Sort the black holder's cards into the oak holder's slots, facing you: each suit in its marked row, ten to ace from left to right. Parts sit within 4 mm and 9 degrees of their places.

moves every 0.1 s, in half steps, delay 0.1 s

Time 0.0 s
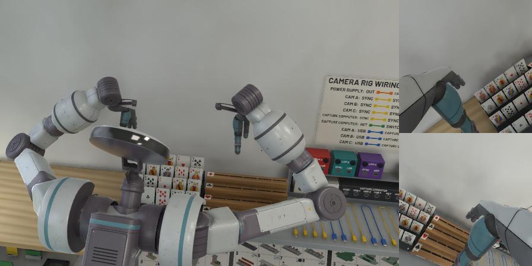C526 R545693630500600500519501598119t521487652i530630654m506630655e614714560 L431702665501600501480501402119t521514652i530370654m506370654e333715639

hold
Ri499500500m500498500
Ri497500500m500476498
Ri494500500m501446482
Ri493500499m502435454
Rm502454449
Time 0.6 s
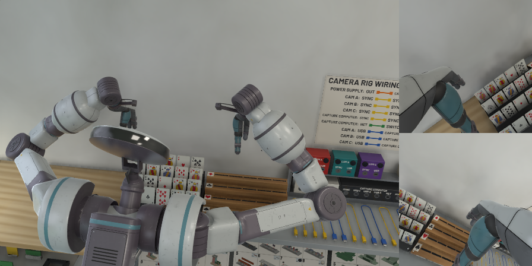C526 R545693630500600499519501598108t521486652i527630653m506600650e614714560 L431702665501600501480501402119t521514652i530370654m506370654e333715639

Rm502481465
hold
Rm500498492
Ri499499500m500500494
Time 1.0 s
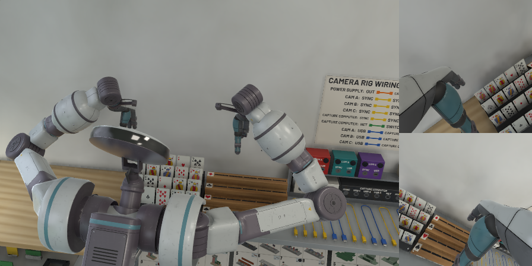C526 R545693630500600499519501598083t521486652i522626654m508555599e614714560 L431702665501600501480501402119t521513652i530370654m506370654e333715639

R494500502t500503501i499496501m500500496 L493500498
R485500507t500507501i500494500e498488507 L484500495e475490483
R468500517500502500500t500510501i500493499e494472513 L463500491e445476462
R448500526501502497500t500510500i500492499e489456523 L438498485e420464436
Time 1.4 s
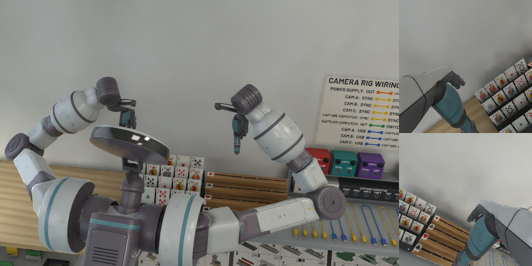C526 R544693631500600499519501598077t522490653i521620656m508554593e613713561 L430702664501600501480501402119t521513652i530370654m506370654e331715638

R427500533501502497500t500510500i500492499e482442534 L415498478e393460407
R411502543501504497500t500510500i500491500e474430542 L396500474e388476392
R402504548504504499500t500511500i500490500e467420547 L387500472e395494388
R399508551504504499500t500511500i500490500e461416547 L385502471
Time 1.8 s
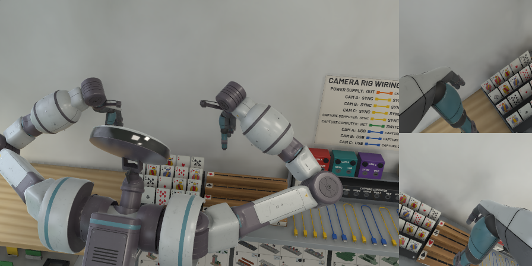C526 R531693638501600499522500598058t522503653i521608654m508554593e609702568 L414702660500600501480501402119t521514652i530370654m506370654e311708621

R401510550504504499500t500511500i500489500e454410545 L387500471
R401512550502504499500t500511500i501489500e445424556 L387500471
R400512548504504499500t500510500i501489500e438448572 L389498470
R398518549504504499500t500510500i501489500e427470586 L390500474
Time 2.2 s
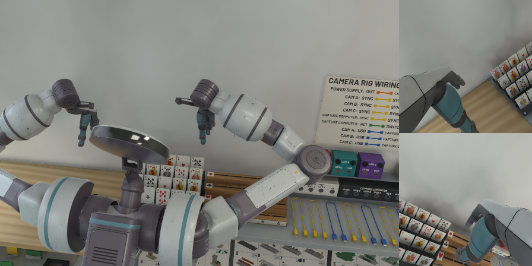C526 R510695648503600500525499597037t522517653i522594655m508554593e600684579 L390702654501600501480501402119t521514652i530370654m506370654e293709596

R399518551503504497500t500509500i501489500e426456574 L399498477
R400522548501504497500t500510500i501489500e424450563 L410500477
R401520546504504499500t500510500i500496500e422460562 L428500480
R401526546504504499500t500510500i500496500e417478568 L442500484
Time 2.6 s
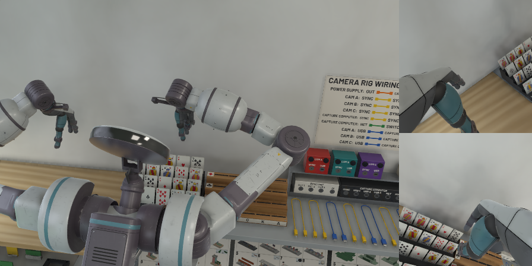C526 R489699659505600501528498596018t521529653i523581655m508554593e584675594 L369702649500600501480501402119t521514652i530370654m506370654e282710570

R403532545504504499500t500502499i501495499m500500499 L459502491
R403534545503504497500t501510497i502485496m500500497 L473502496
R403540543503504497500t500501500i500500501m500500501 L487500498
R404544541t500501500i500502500m500500501
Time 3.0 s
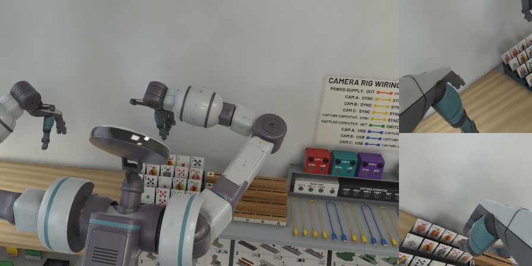C526 R468706668507600502531496595005t522538652i524572653m508554592e566672609 L360702646501600501480501402119t521514652i530370654m506370654e280709558

R410552534502504499500t500507498i501495498m500500498
R417556528502504499500t499500501i499503501m500500501e421504541
R429562520504502499500t500501500i500500501m500500501e434482522
R444560510t501506499i501496499m500500497e452486514
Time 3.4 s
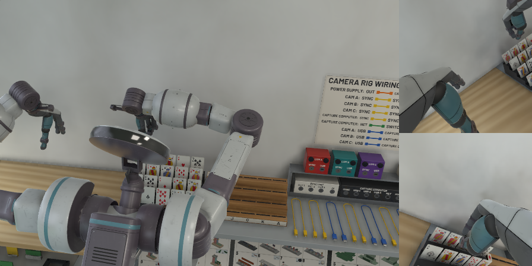C526 R449716675509600502533495594000t522543651i525570653m509554591e547673620 L359702646500600501480501402119t521514652i530370654m506370654e279709558

R464556499t500498501i500504501m500500501 L499500498
R480548496i499506501m500500501
R492538494
R496526495
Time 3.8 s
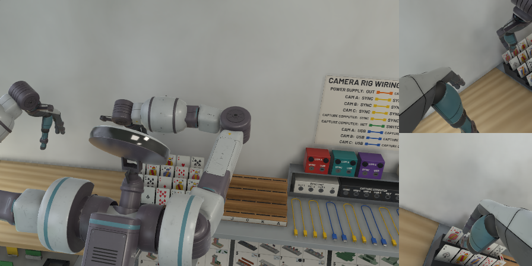C526 R440728676509600503533494594003t522541653i524575655m509554592e539673623 L359702646500600501480501402119t521514652i530370654m506370654e279709557

R499512496
hold
hold
hold
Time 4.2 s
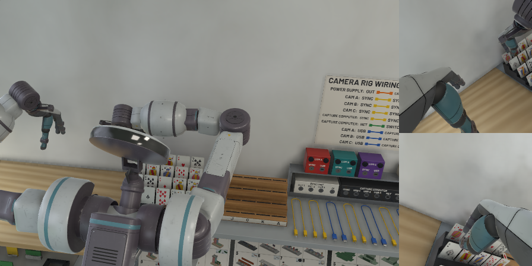C526 R440731675509600504533494594005t521540653i524576655m509554593e539674624 L359702646500600501480501402119t521514652i530370654m506370654e279709557

R503506501498500501500
R505514503
R507524502
R506532498
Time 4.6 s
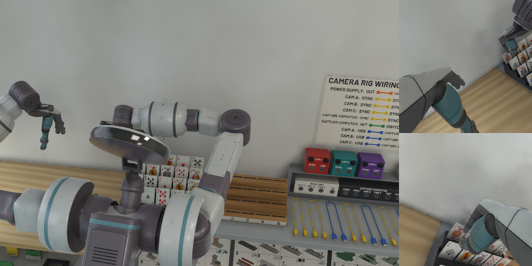C526 R440733675509600503533494594005t521539653i524576655m509554593e540675624 L359702646500600501480501402119t521514652i530370654m506370654e279709557

R504538494
R501540491
R499536490
R499532490
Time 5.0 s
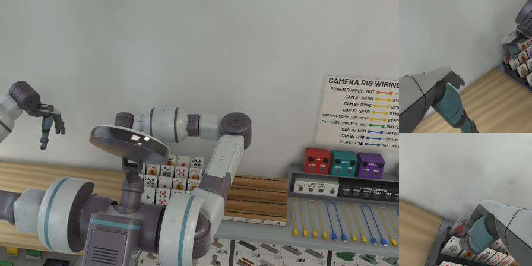C526 R441741674509600503533494594005t521539653i524576655m509554593e541679625 L359702646500600501480501402119t521514652i530370654m506370654e279709557

R499522492
R500514494
R499506498
hold
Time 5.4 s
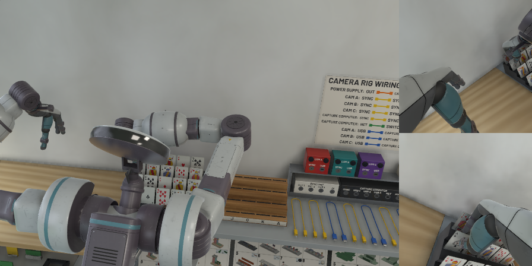C526 R441745672509600503533494594005t521539653i524576655m509554593e541681626 L359702646500600501480501402119t521514652i530370654m506370654e279709557

hold
hold
R501504496t500504500i500498500
R500506494t500506500i500496500
R500506494
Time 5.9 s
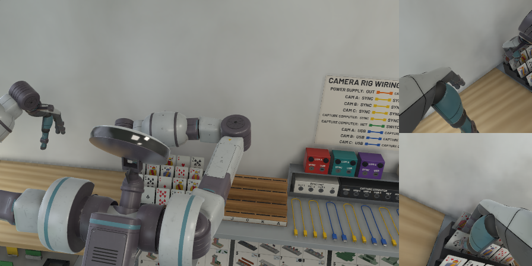C526 R441746672509600503533494594003t521541653i524575655m509554593e541682626 L359702646500600501480501402119t521514652i530370654m506370654e279709557

R499504496t500505500i501496500
R499502498494500502500t500505500i501496500
R500500500487500504500t500505500i501496500
R501500504485502505500t500505500i500496500
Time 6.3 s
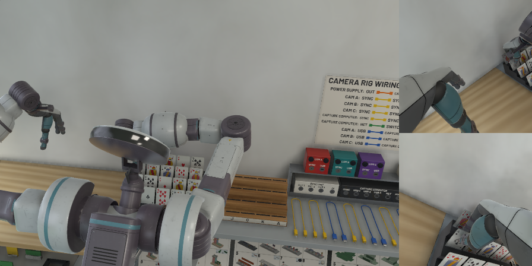C526 R441746671508600500533497594000t522548653i525570655m509554593e541682626 L359702646501600501480501402119t521514652i530370654m506370654e279709557

R501500504489502504500t500503500i500496501
R501500502495500504500i500499500
Rt500503498i500497498m500500498
R500500500500500500500m500500496
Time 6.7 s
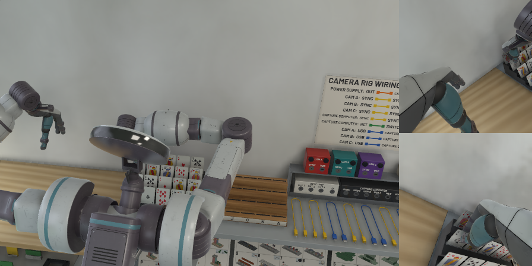C526 R441746671505600494534504594000t521550654i525568655m509554592e542684626 L359702646500600501480501402119t521514652i530370654m506370654e279709557

R500500500t501505499i501495499
Rm500500497
Rm500500497
R500498500
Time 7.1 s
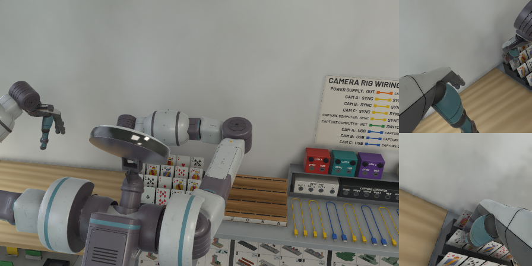C526 R440746671505600493534504594000t521551654i525568655m509554588e542684626 L359702646500600501480501402119t521514652i530370654m506370654e279709557

R501490504
R501478508
R503456514
R503438520
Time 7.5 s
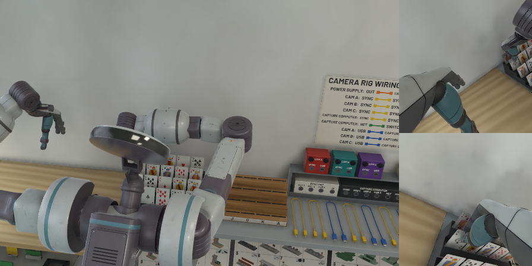C526 R441743673505600494534504594000t521551654i525568655m509554586e542683626 L359702646500600501480501402119t521514652i530370654m506370654e279709557

R504418526
R507408527498500501500
R518412523
R535426516
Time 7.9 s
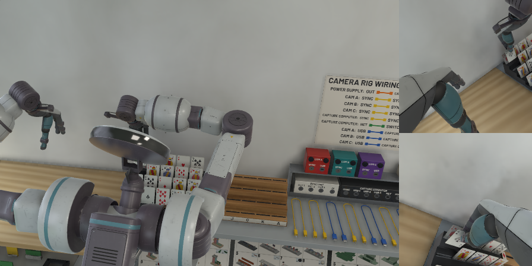C526 R442726678505600493534505594000t521551654i525568655m509554586e542676624 L359702646500600501480501402119t521514652i530370654m506370654e279709557

R563440504
R585452495
R601468485498500501500e586494454
R607480481e590498449
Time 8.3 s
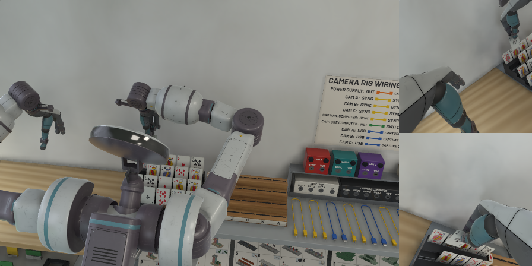C526 R456714679505600493534505594000t521551654i525568655m509554586e550671618 L359702646501600501480501402119t521514652i530370654m506370654e279709557

R610492476496500501500
R611500471
R611506471496502501500
R609508472496502501500
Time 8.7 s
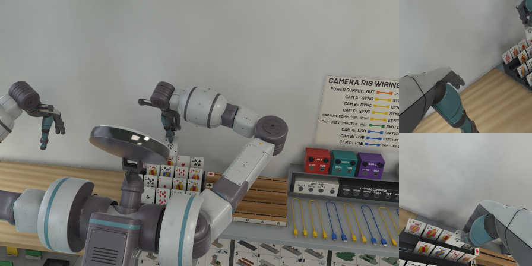C526 R479713673504600491534507594000t521551654i525568655m509554586e570673607 L359702646501600501480501402119t521514652i530370654m506370654e279709557

R608514470494500500500
R607516468e578526430
R607518468496500499500e576526424
R607520466496500501500e571530421
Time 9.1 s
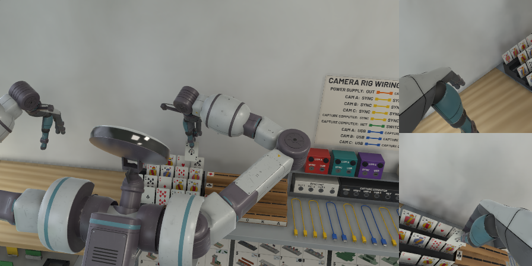C526 R502716667503599489534509594000t521551654i525568655m509554586e588679593 L359702646501600501480501402119t521514652i530370654m506370654e279709557

R607524466496502501500e566534421
R605526467496502501500e563536418
R605526467496500501500e556534416
R604528465494500500500
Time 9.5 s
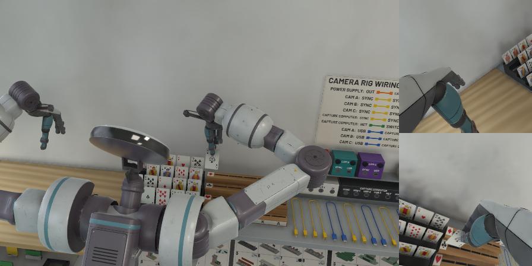C526 R524721660502599487534512593000t521551654i525568655m509554586e602686575 L359702646501600501480501402119t521514652i530370654m506370654e279709557

R604528465
R602532466496500501500
R602532464496500501500
R602534464e534534406
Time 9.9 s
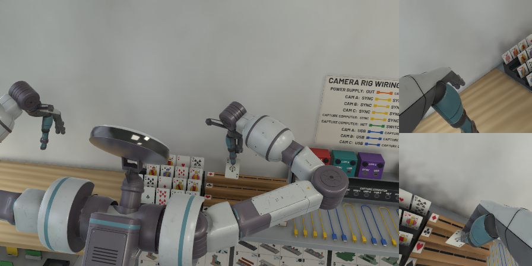C526 R546727652502599484534515593000t521551654i525568655m509554586e613695557 L359702646501600501480501402119t521514652i530370654m506370654e279709557

R602536464498500501500e528530406
R599538462498500501500
R599540462
R597542463498502501500
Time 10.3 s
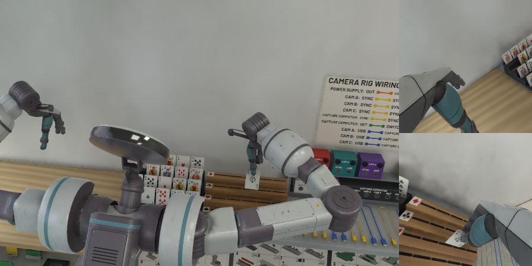C526 R567734645501598482534516593000t521551654i525568655m509554586e619702538 L359702646501600501480501402119t521514652i530370654m506370654e279709557

R593544462
R587546462
R575546466
R557544470
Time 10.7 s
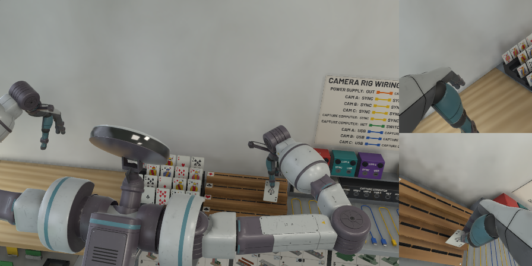C526 R586744637500598481535517592000t521551654i525568655m509554586e621709520 L359702646501600501480501402119t521514652i530370654m506370654e279709557

R537542477
R518540484
R505530490
R499520492
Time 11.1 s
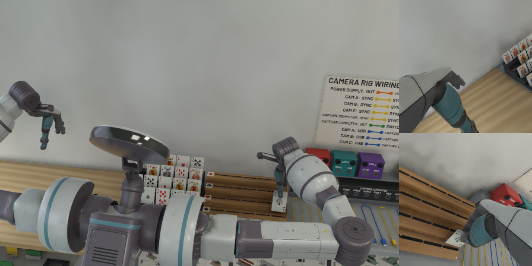C526 R593752632501598481535517592000t521551654i525568655m509554586e621712510 L359702646501600501480501402119t521514652i530370654m506370654e279709557

hold
hold
hold
R500504500499496498500
R501510497499492496500
